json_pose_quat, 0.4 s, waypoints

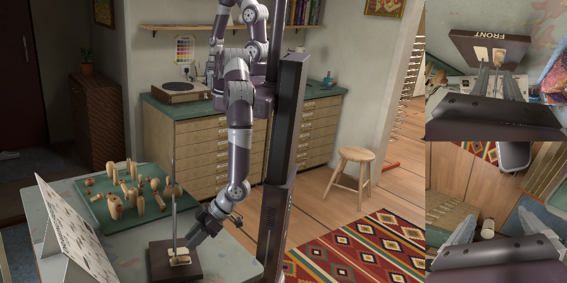R 305 -276 359, 0 0 -100, 0 100 0, 94. L -3 630 98, 53 29 -80, -48 88 1, 33. Base. Camera -376 1427 799, 34 -86 -39, -92 -38 4
{"right": {"position": [0.305, -0.276, 0.359], "rotation": [0.001, 0.000, 1.000, 0.000], "gripper": 0.094}, "left": {"position": [-0.003, 0.630, 0.098], "rotation": [0.310, -0.232, 0.919, 0.081], "gripper": 0.033}, "base": [0.000, 0.000, 0.000]}

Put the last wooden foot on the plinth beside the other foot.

{"right": {"position": [0.304, -0.277, 0.359], "rotation": [0.001, 0.000, 1.000, 0.001]}, "left": {"position": [-0.027, 0.577, 0.118], "rotation": [0.292, -0.168, 0.940, 0.058], "gripper": 0.040}, "base": [0.000, 0.000, -0.001]}
